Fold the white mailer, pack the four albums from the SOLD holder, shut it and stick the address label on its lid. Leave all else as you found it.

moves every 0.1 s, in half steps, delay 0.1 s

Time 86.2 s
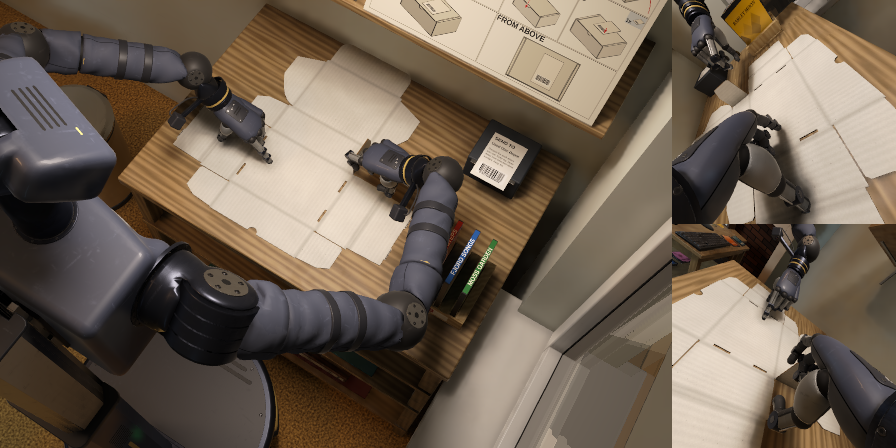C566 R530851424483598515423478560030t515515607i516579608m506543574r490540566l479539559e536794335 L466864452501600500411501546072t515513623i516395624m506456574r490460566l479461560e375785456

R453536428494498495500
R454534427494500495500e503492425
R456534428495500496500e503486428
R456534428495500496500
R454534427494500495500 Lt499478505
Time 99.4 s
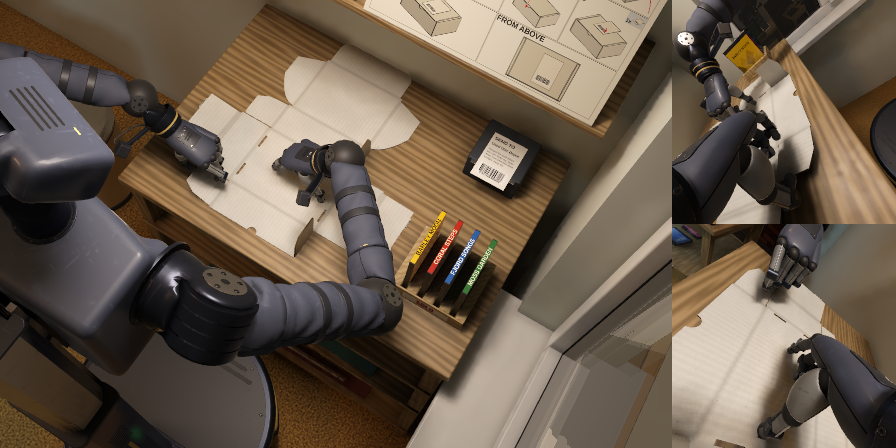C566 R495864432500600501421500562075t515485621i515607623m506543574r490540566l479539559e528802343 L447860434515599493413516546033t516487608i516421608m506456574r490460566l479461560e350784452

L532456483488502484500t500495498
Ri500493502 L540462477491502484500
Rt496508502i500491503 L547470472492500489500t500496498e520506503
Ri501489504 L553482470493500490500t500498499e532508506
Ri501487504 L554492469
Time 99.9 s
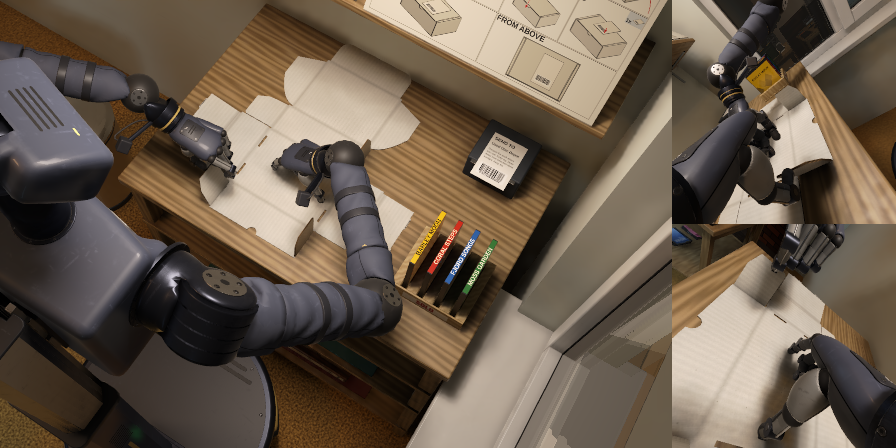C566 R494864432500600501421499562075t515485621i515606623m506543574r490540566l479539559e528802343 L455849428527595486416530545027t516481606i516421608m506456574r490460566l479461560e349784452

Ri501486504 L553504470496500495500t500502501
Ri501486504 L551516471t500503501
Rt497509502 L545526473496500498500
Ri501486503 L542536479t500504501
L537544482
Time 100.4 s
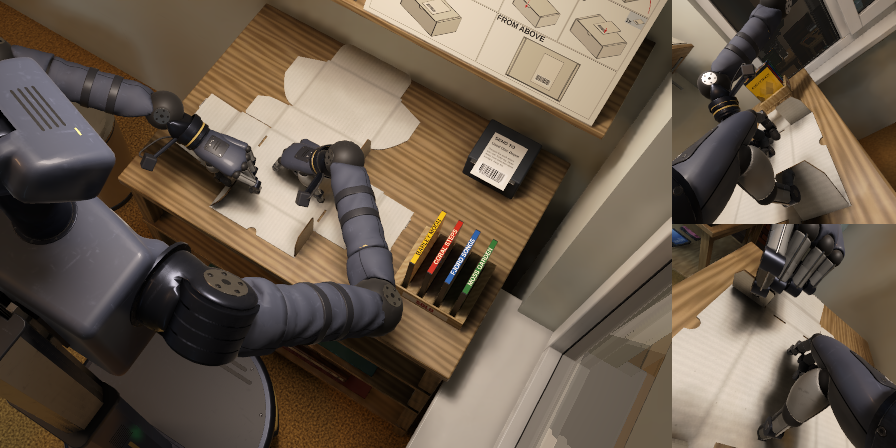C566 R494864432500600501421499562075t515484621i515605624m506543574r490540566l479539559e528802343 L468851420530594484417534544029t516483607i516421608m506456574r490460566l479461560e360788453

L529550485
L521550492
L515548496
L510538500500500500500e512516489
hold
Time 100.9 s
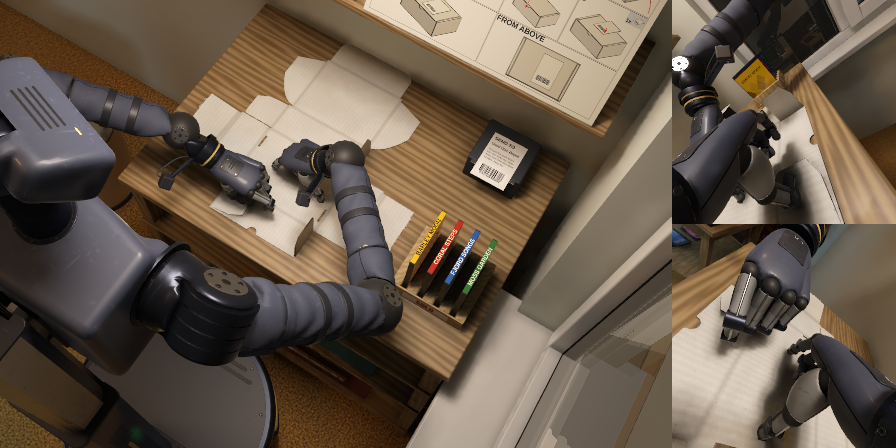C566 R494864432500600501421499562075t515484621i515605624m506543574r490540566l479539559e528802343 L474862416530594484417534544031t516485607i516421608m506456574r490460566l479461560e368797448

hold
Ri502486504 Lt499502500
hold
hold
hold
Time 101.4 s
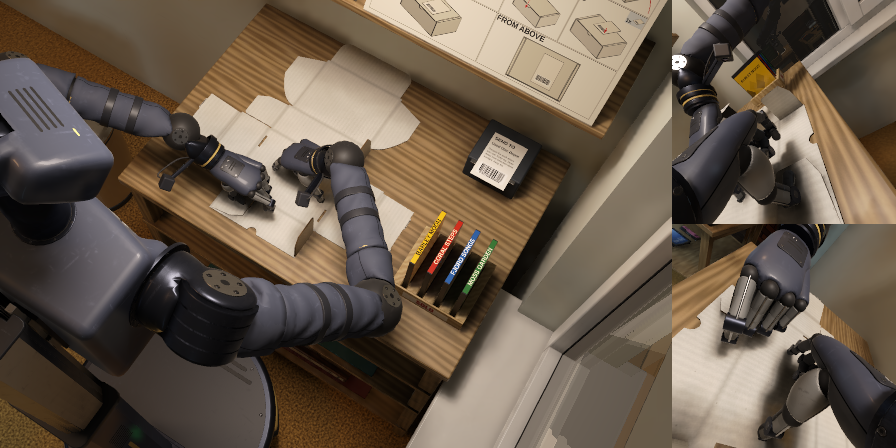C566 R494864432500600502421499562075t514484621i515605624m506543574r490540566l479539559e527802343 L473862417529594485417533544030t516484607i516421608m506456574r490460566l479461560e369796449

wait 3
Ri502487503
Lt499503501
Rt498508501
hold
hold
Rt498508502i502486504
hold
hold
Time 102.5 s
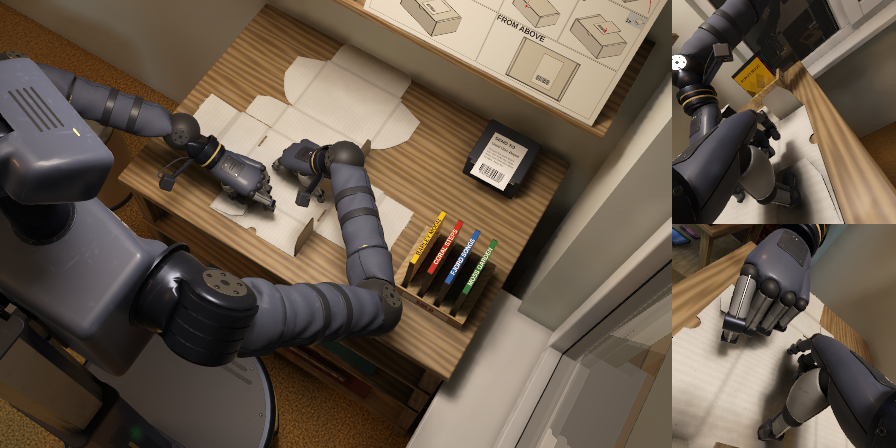C566 R494864432500600502421499562075t515484621i515605624m506543574r490540566l479539559e527802343 L474862417529594485417533544030t516484607i516421608m506456574r490460566l479461560e369796449

Rt498509502
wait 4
Lt498503500
hold
hold
L502512503t499502500i500501500
L493490510t500496500i500505500
L482462519i501505500
L471446527t501496499i501505500
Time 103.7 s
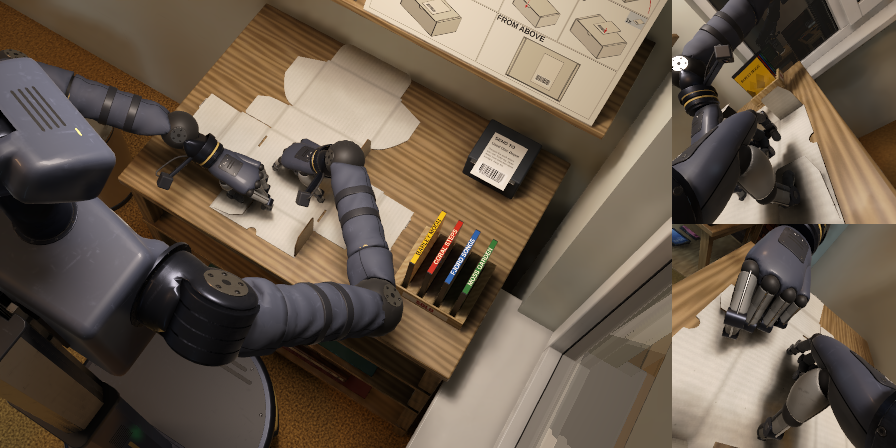C566 R494864432500600501421499562075t515484621i516605624m506543574r490540566l479539559e528802343 L472860417529594485417533544027t515483607i516424608m506456574r490460566l479461560e368795449

L461452532500500500500t501497500i501505500
L461476525507500510500t501497500i501505500
L466498515516500518500i500505500
Rt497508501i501486503 L473508511520500523500t500498500i500505500e507460522
L473508511521498524500t500496500i500505500
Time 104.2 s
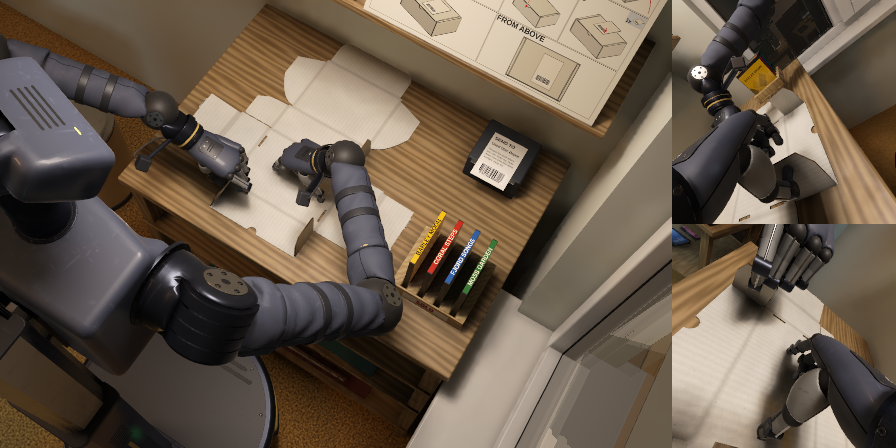C566 R494864432500600501421499562075t515484621i516605624m506543574r490540566l479539559e528802343 L462853423522597492414523546018t517478607i517432608m506456574r490460566l479461560e359785454

Ri500486503 L471508512521498524500i501505500
Rt496508502 L472508513520498523500t501496500i501505500
Rt496509502 L481504514512500513500t501496500i501505500
L490502513505500506500t501496500i501505500
R504538492496500498500 Lt500496500i500505500
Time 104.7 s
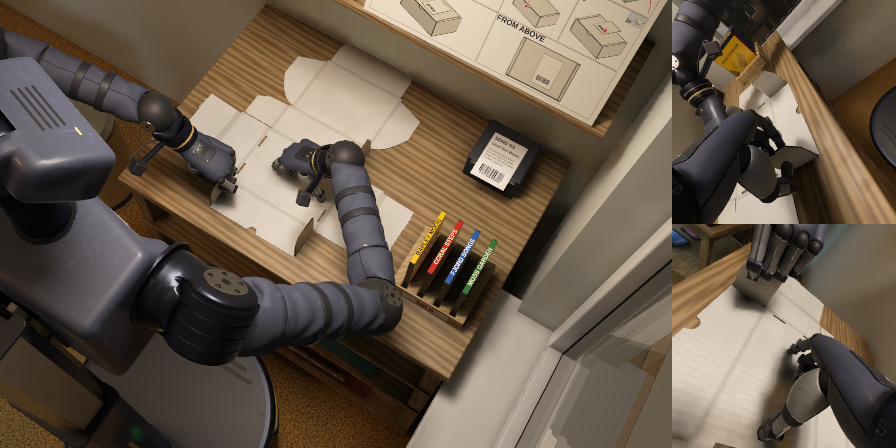C566 R494864432499600501421499562075t515484621i515605624m506543574r490540566l479539559e527802343 L454853425505600508412501547008t517472607i518440608m506457574r490460566l479461560e359781456

Lt500496500i500505500
Rt497510502 Lt500496500i500505500
L502502503t500496499i501505499
Lt500496499
Lt500496499
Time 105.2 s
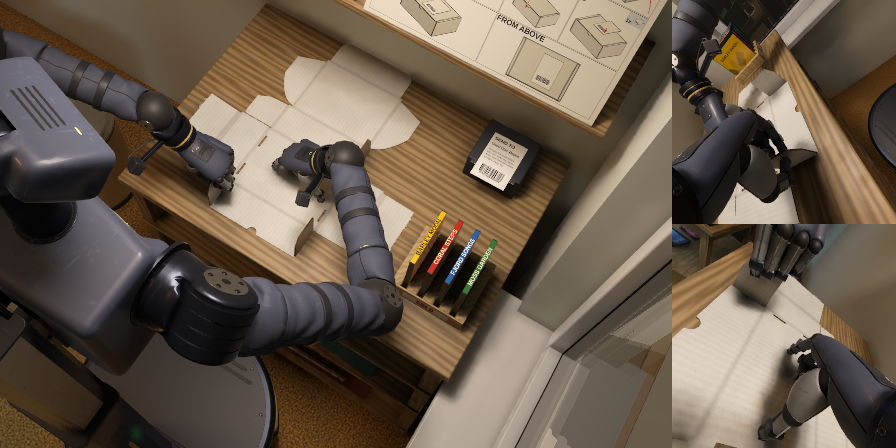C566 R494864432500600501422499562075t514484621i515605624m506543574r490540566l479539559e528802343 L453853425504600508412500547000t517465607i519447608m506457574r490460566l479461560e359781456

Lt500496500
Rt498510502 Lt500499499i500503499
L504504505t501494496i501508495m500500497r500499498l500500498
L505504506t502489493i503512492r500500497l501500497
L508498511t502488492i503512491m500500497r500500497
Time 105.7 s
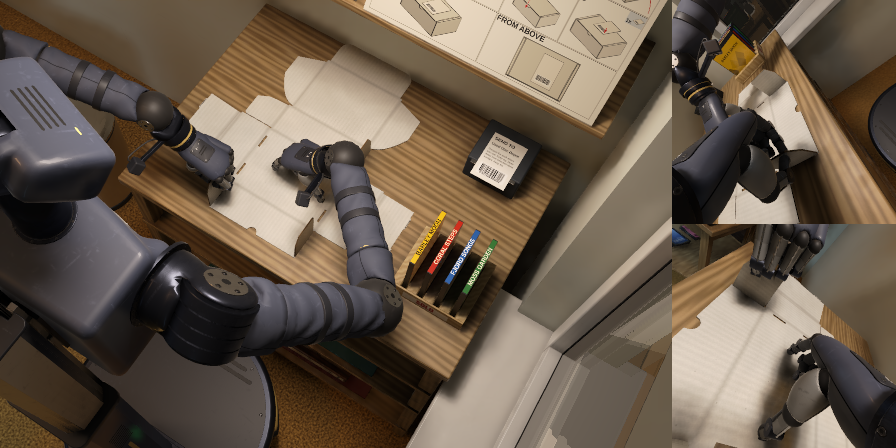C566 R494864432500600501422499562075t514484621i515605624m506543574r490540566l479539559e528802343 L453853425505600508412500547000t517463606i519449608m506457572r490460565l478461559e359781456

L512494519t502487492i503513491m500500497r500500497l501499497
L517490525t502487493m500500497r500500497
L523488533m500500497r500500497l500500498
L525490539m500500497r500500497l500500498
L527494542
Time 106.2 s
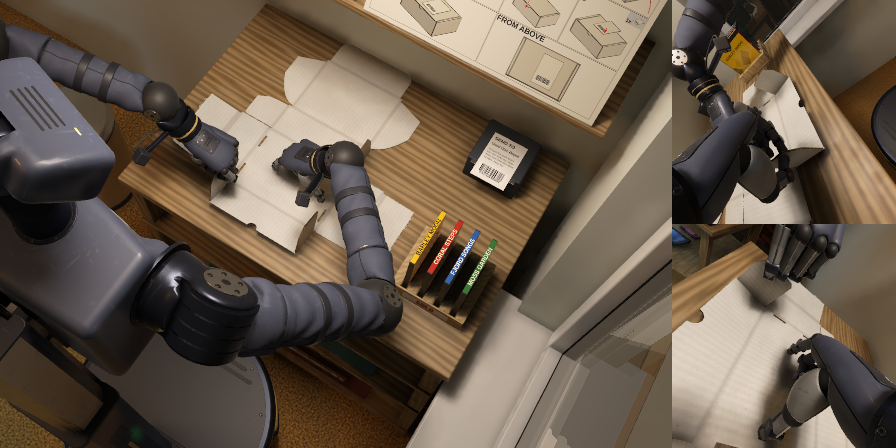C566 R494864432500600501422499562075t514484621i515605623m506543574r490540566l479539559e528802343 L456851429504600507412501547000t517463606i519449608m506456568r490460560l479460555e361779457

Rt499510502 L529498545m500500497r500499497l500499498
L531504547
L529510545e524494505
L528516544m500499498r500499499l500499499e522498503
R504538495 L527520542e523504500
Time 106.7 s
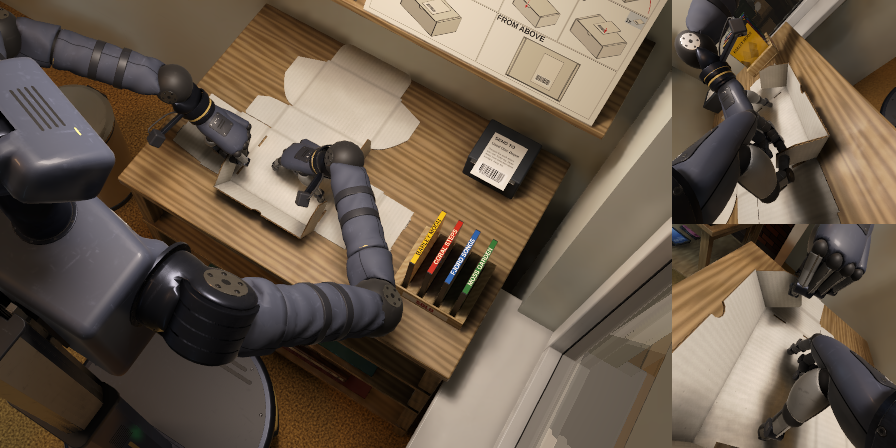C566 R494864432500600501421499562075t514485621i515606623m506543574r490540566l479539559e528802343 L462851439504600507412501547000t518463606i519449607m506456564r490459557l478459552e366777459

L525524539e522508499
L524528535r499499499e520510497
Ri501486504 L521530532
L518530527
Rt499510502 L513528520
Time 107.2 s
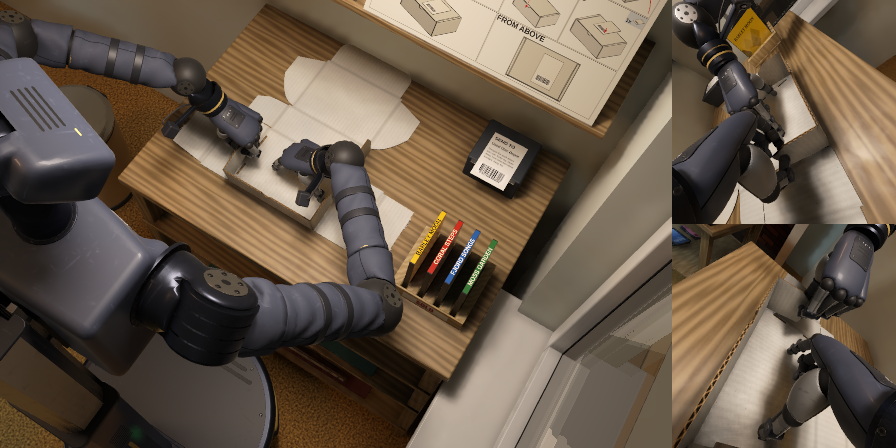C566 R494864432500600501421499562074t515485621i515605624m506543574r490540566l479539559e528802343 L467856446504600507412500547000t518463606i519449607m506455563r490458556l478458551e371780459

L508520514
Ri501486503 L504512509
hold
hold
hold
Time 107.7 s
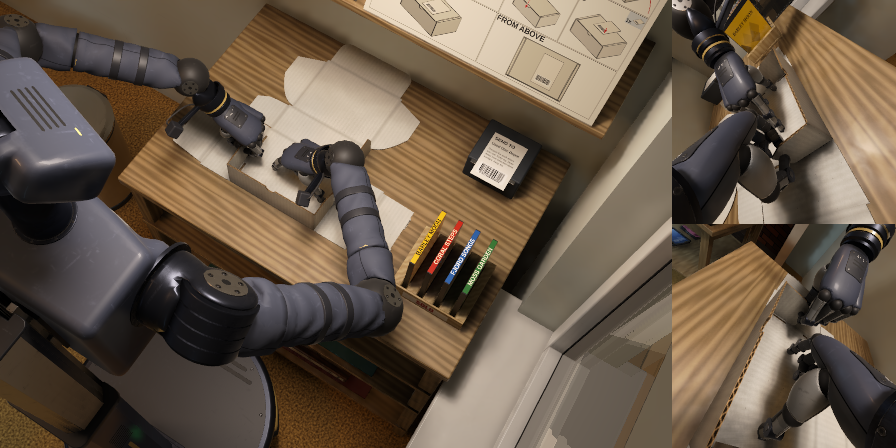C566 R494864432500600501421499562075t515485621i516606623m506543574r490540566l479539559e528802343 L468859448505600508412500547000t518463606i519449607m506455563r490458556l478458551e373781458

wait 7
Rt499510503
hold
Rt499511503 L504506505
hold
hold
hold
Rt499511502
Rt499510502
hold
Rt498509502
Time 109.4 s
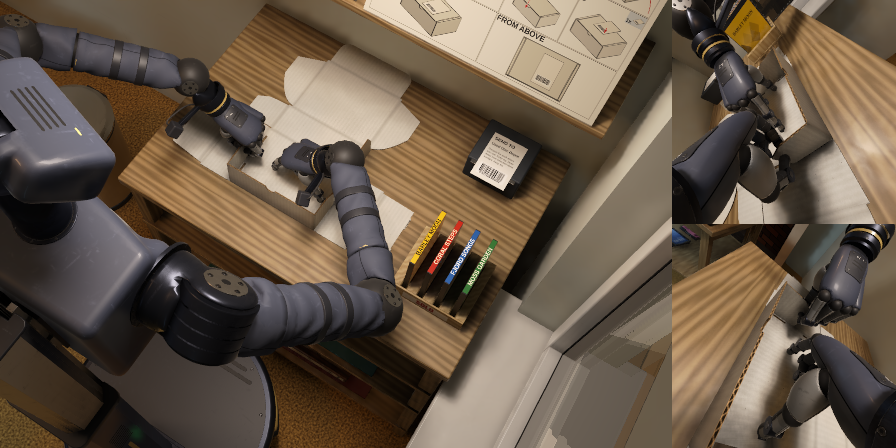C566 R494864432500600501421499562074t515485621i516605623m506543574r490540566l479539559e528802343 L468859448505600508412500547000t518463606i519449607m506455563r490458556l478458551e373781458

Rt498508501
hold
Ri500486504
Lt500492496i502508495
Rt498509502 L504502505t500499499i500502499
Ri500486503 L502500506t500501500i500499500
L502500506t500503500i500497500
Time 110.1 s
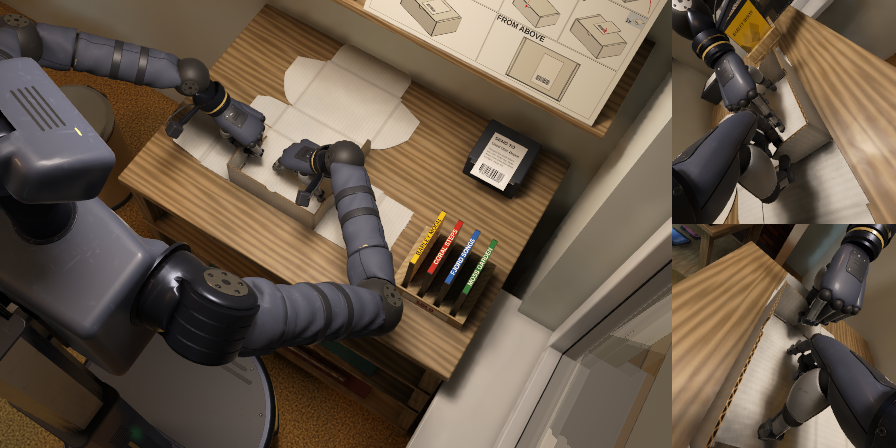C566 R494864432500600501421499562074t515484621i515605624m506543574r490540566l479539559e528802343 L468858448504600507412500547000t518464606i519449607m506455563r490458556l478458551e373781458

L504498505t500504500i500496500
L505496504t500506500i499491500m500500502r500501501l500501501
L504488505t499512501i498484500m500501506r501503503l500501504
L504478505t498517504i497478500r500501506l500501503
L502464503t498512502m500500506r500501505l501502503
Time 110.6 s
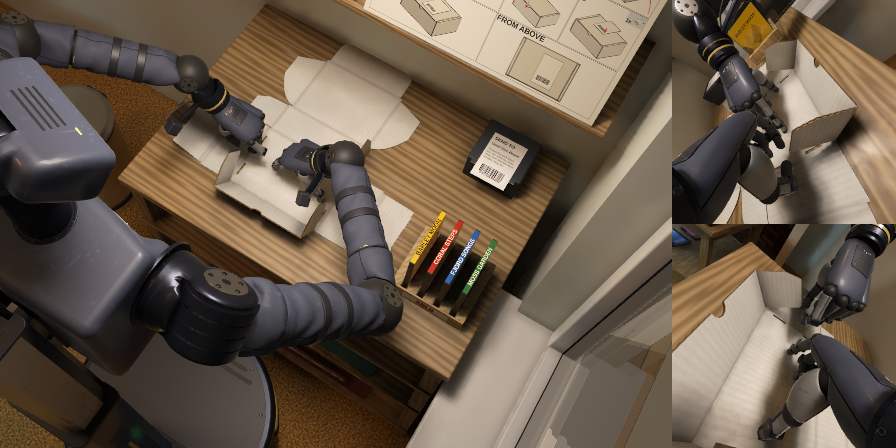C566 R494864432500600501421499562075t515484621i515605624m506543574r490540566l479539559e528802343 L468856448504600508412500547014t517475606i518434608m506456567r490460558l478460554e372780458

L499450498t498506500m500500506l501502503
L497454510496500498500r500500502l501501503
Ri501486503 L503484548491500494500r500500502
Rt499510502 L507514582483502490500t501501499r500500502l500500502
L509526598480502490500r500500502
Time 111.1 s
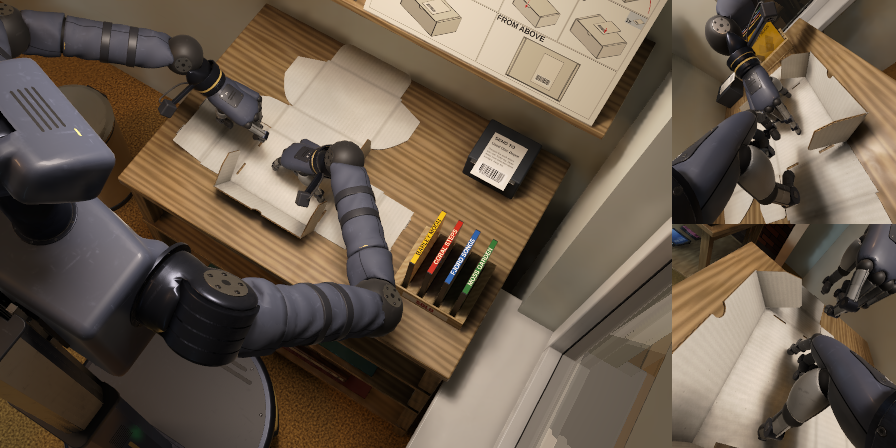C566 R494864432500600501421499562075t514484621i515605623m506543574r490540566l479539559e528802343 L467847453507600504412505547030t515484607i516422607m506456574r490460564l479461558e369776460

L511532594483500490500
L514544582491500494500
Rt498510502 L517558570496500501500r500500501e566524485
L523568563502500506500
L522570549506500508500
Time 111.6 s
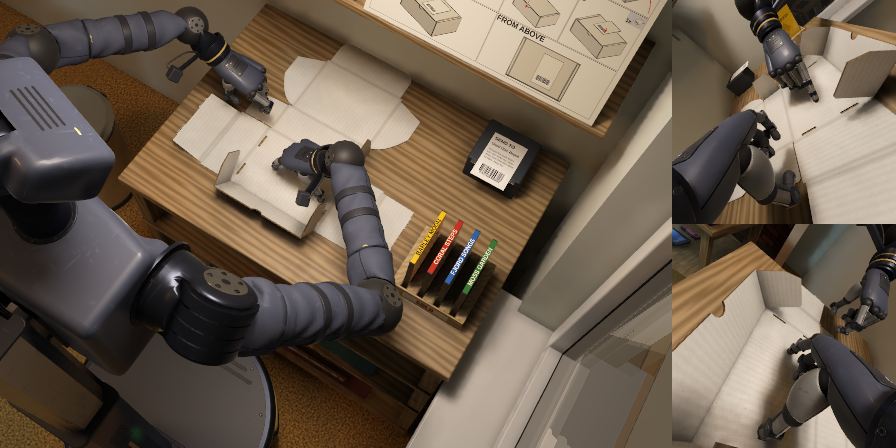C566 R494864432500600501421499562075t515484621i515605623m506543574r490540566l479539559e528802343 L470857474513599493413515547030t516484607i516422607m506456574r490460566l478461559e379785456

L515556524
L510538507
L511520502
L514510499
L516506495
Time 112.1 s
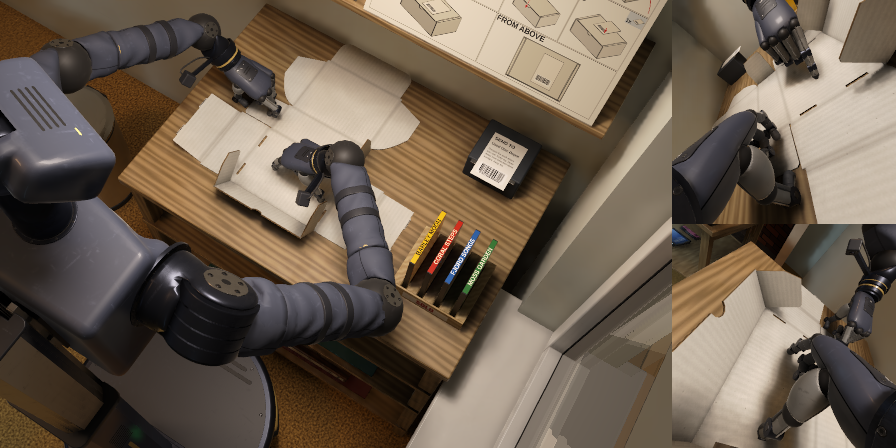C566 R494864432500600501421499562075t515484621i515605623m506543574r490540566l479539559e528802343 L473867477510599495412511547030t516484607i516422607m506456574r490460566l478461559e393789451

L515504496
L512498496t499499500
L510490497496500498500
L512478499495500494500
L513466498493500490500t500497498
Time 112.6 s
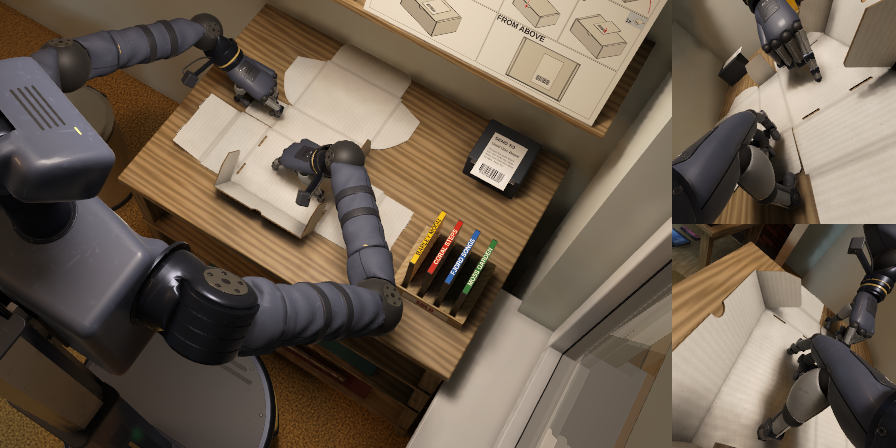C566 R494864432500600501421499562075t515484621i515605623m506543574r490540566l479539559e528802343 L474865477510599495412512546032t516487608i516422607m506456574r490460566l478461559e393789451

L518460494490500487500
L524456489491500484500t499496498e482492509
L531456481491502484500t499496498
Rt498511503 L540460477491500484500t499496498
L548470474490494487500
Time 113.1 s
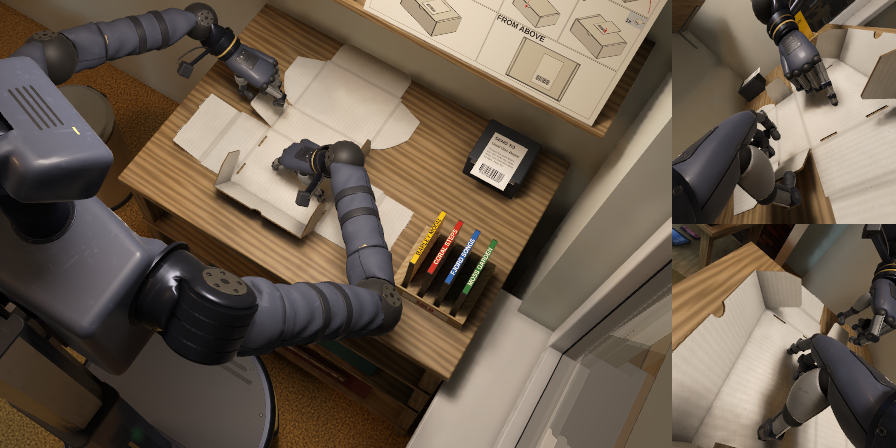C566 R494864432500600502421499562075t514484621i515605623m506543574r490540566l479539559e528802343 L478853474523597489415525545030t516484607i516422607m506456574r490460566l478461559e387787454

L551482474493488490500t499498499
L552494473495486494500t499500500
Rt499510502 L553504475496484495500t499501500
L552516476498484497500t500502500
L549526475498484497500t500503501e520512487
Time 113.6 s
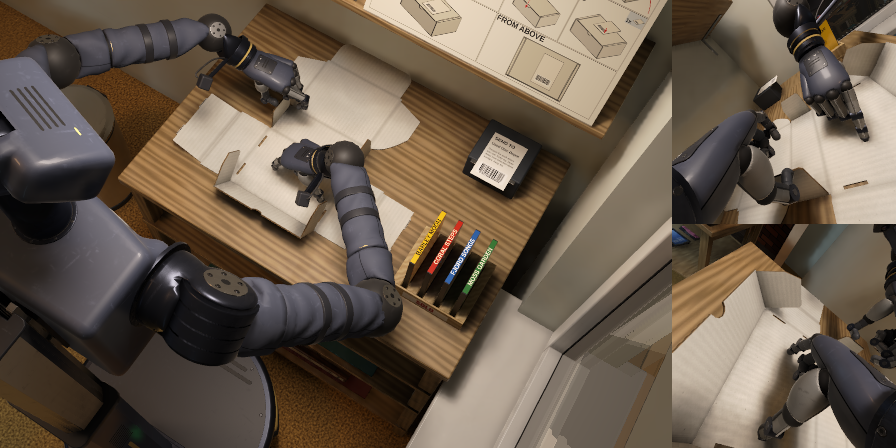C566 R494864432500600502422499562074t514484621i515605623m506543574r490540566l479539559e527802343 L491848467531594489412533534027t515481606i516422607m506456574r490460566l478461559e388789453

L543538477499488498500e526514485
L538546481t500503501
Ri500486504 L530552487
Rt498509502 L523552490
L515552494500498500500
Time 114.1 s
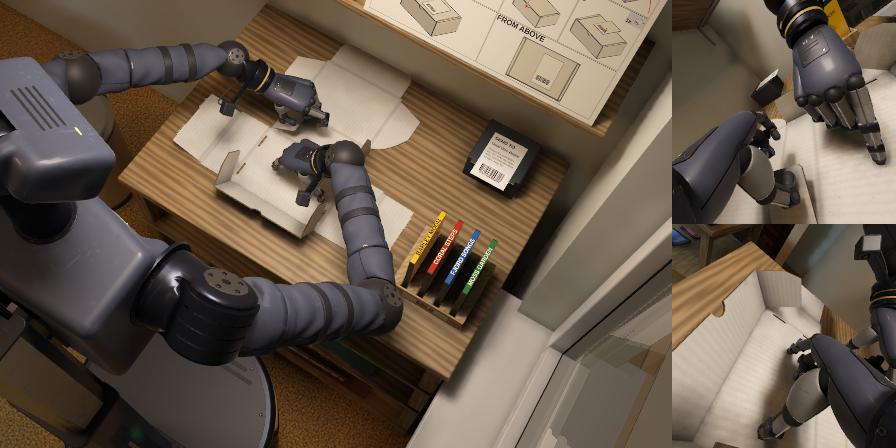C566 R494864432500600501421499562074t515485621i515605624m506543574r490540566l479539559e528802343 L500858461532594490410534528031t515485607i516422607m506456574r490460566l478461559e396793448

L510542500
L505526504
hold
Lt501501500
hold
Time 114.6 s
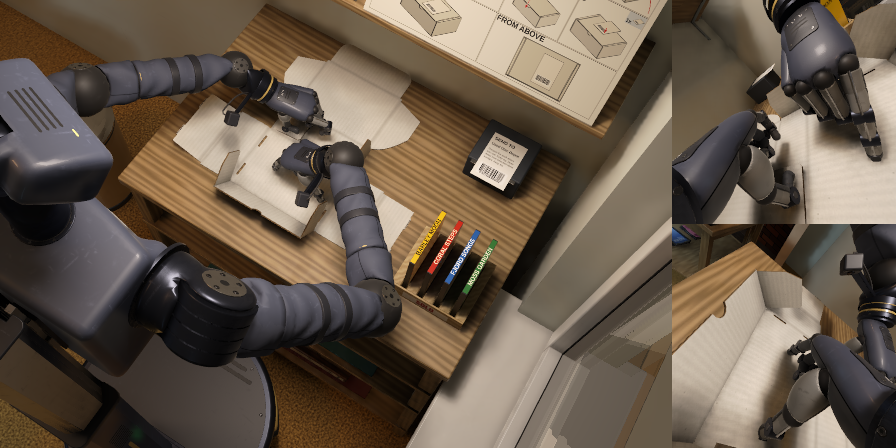C566 R494864432500600502421499562074t514484621i514605624m506543574r490540566l479539559e527802343 L502862460532594491410534528030t515484607i516422607m506456574r490460566l478461559e400796444

Rt499509501i502487503
hold
Rt499509502
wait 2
Rt499510503
hold
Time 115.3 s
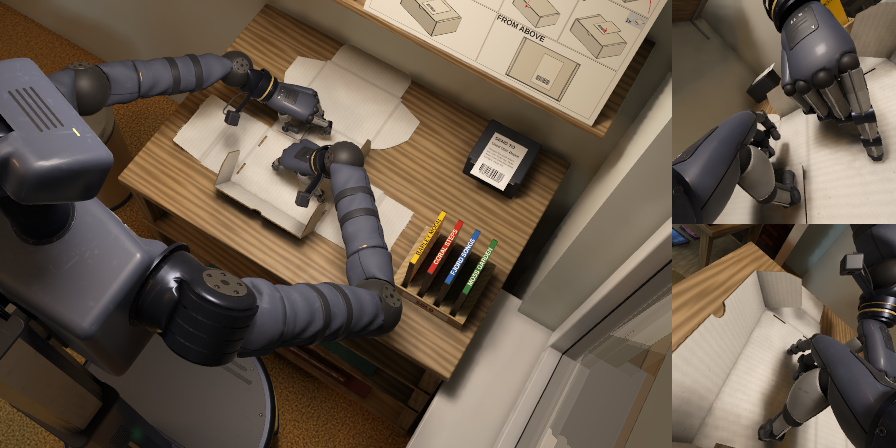C566 R494864432500600502422499562075t514484621i515605624m506543574r490540566l479539559e527802343 L502862460532594491410533528030t516484607i516422607m506456574r490460566l478461559e400796444

hold
Lt500502501
Rt499510502
Rt499509502
hold
Lt499502500
Rt499508501
hold
Ri502486504
Rt499509502
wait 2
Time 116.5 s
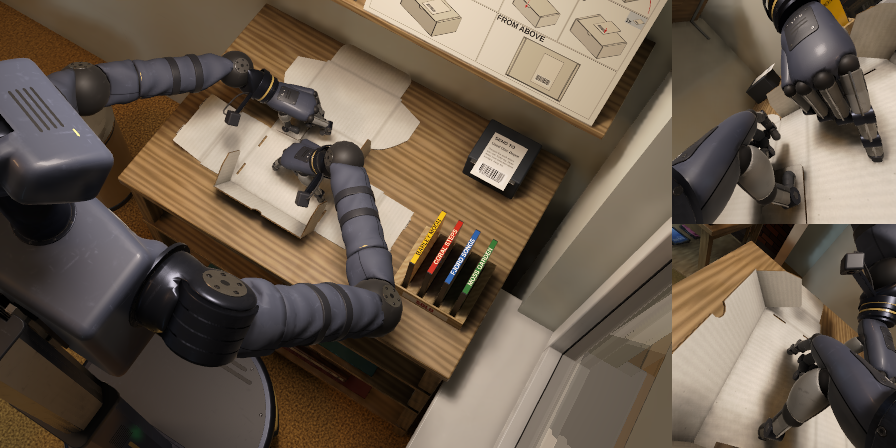C566 R494864432500600502422499562074t514485621i515605624m506543574r490540566l479539559e528802343 L502862460532594491410533528030t516485607i516422607m506456574r490460566l478461559e400796444

hold
L493490510t500496500i500505500
L482464519497502500500t501495499
Rt499510502 L469446529496504498500i501505500e453472538
L460454530500508500500t501496500i501505500
L468478537510510507500i500505500
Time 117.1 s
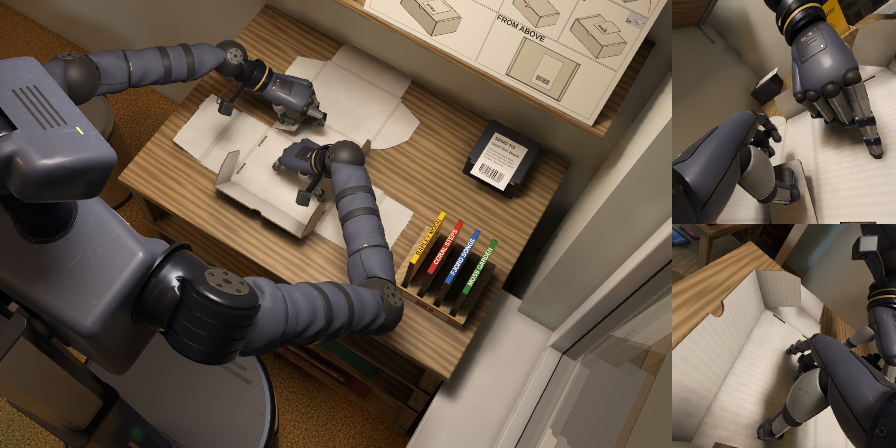C566 R494864432500600501422499562074t515485621i516605624m506543574r490540566l479539559e528802343 L498856463532594490410534529024t516480606i516427608m506456574r490460566l478461559e394793449

L482500536519512516500t500498500i500505500
L491510537524512522500t500498500i500505500
Ri500486503 L491510537525512523500t501496500i501505500
L489510538527510522500i501505500
L488510537524510519500t501496500i501505500
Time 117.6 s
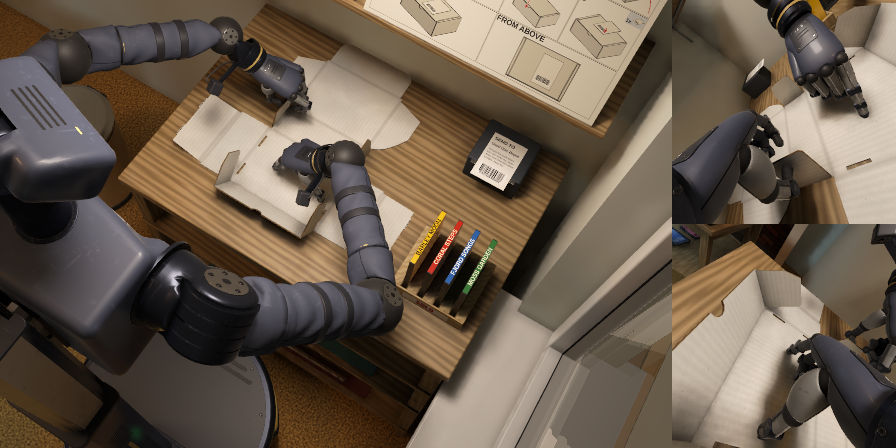C566 R494864432500600501422499562074t515485621i516605624m506543574r490540566l479539559e528802343 L491853472518598504410515542015t517476607i517435608m506456574r490460566l478461559e394785454

L491508527514508512500t500496500i500505500
L492506516t500496500i500505500
L496504508501500502500t500496500i500505500
Lt500496500i501505500
Rt498510502 L504504505t500496500i501505500
